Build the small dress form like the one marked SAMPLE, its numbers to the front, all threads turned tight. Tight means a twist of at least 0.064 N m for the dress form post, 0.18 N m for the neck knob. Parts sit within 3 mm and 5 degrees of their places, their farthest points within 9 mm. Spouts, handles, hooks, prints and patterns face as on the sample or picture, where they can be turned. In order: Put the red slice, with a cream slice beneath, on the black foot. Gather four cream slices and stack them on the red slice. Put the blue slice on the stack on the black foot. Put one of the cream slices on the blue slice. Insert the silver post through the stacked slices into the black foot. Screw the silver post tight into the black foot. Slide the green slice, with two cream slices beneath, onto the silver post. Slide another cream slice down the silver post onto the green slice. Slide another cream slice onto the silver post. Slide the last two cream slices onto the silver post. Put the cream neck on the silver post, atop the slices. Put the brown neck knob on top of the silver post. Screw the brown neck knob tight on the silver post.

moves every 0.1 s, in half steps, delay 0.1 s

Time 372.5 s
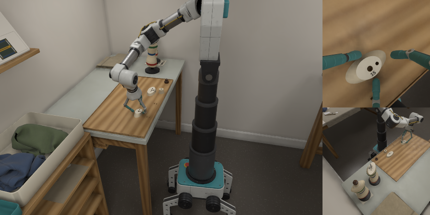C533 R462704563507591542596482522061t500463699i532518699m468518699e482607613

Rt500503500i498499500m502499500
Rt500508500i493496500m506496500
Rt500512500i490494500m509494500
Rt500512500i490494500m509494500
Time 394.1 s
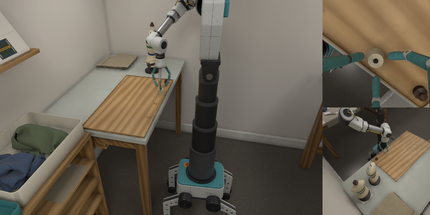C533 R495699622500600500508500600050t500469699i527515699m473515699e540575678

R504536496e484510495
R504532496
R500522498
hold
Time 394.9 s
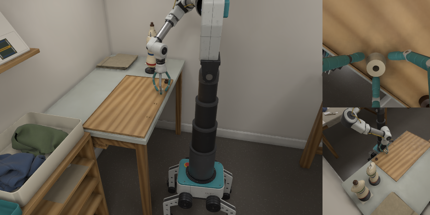C533 R495706622500600500508500600047t500470699i526515699m474515699e536577677

Rt500511500i490495500m510494500
Rt500502500i499500500m501500500
Rt500503499i495497498m505497498
Rt500507497i489494496m511494496
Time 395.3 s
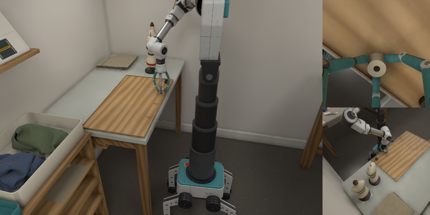C533 R495706622500600500508500600031t500479699i520511699m481511700e536577677

Rt500509497i486492495m514492495
hold
Ri488493496
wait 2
R502482498
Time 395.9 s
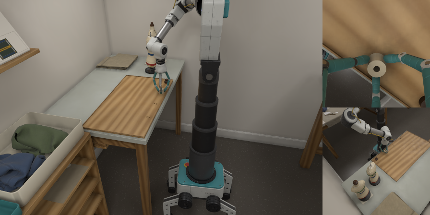C533 R495706622500600500508500600029t500480699i519511699m482510699e536577677

R502462500
R501432508
R497406522
R495390546
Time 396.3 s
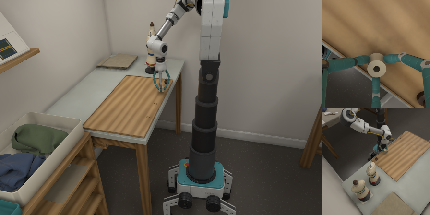C533 R495699623500600500508500600029t500480699i519511699m482510699e541573679

R495386571
R492386587
R492386593
R490386595
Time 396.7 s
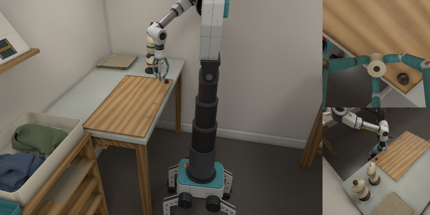C533 R493681634500600500508500600029t500480699i519511699m482510699e557564682

R490386595
R490386595
R490386595
R490386597
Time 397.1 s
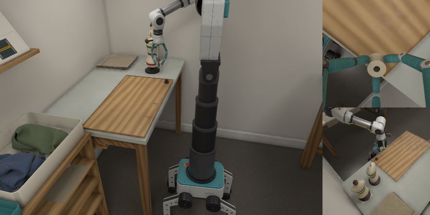C533 R491663651500600500508500600029t500480699i519511699m482510699e570559682

R490386595
R490386595
R488386595
R490388597
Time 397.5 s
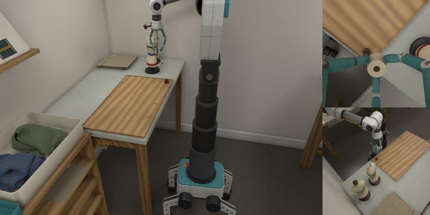C533 R490647665500600500508500600029t500480699i519511699m482510699e576557681

R489392601
R489408611
R486426621
R485454631
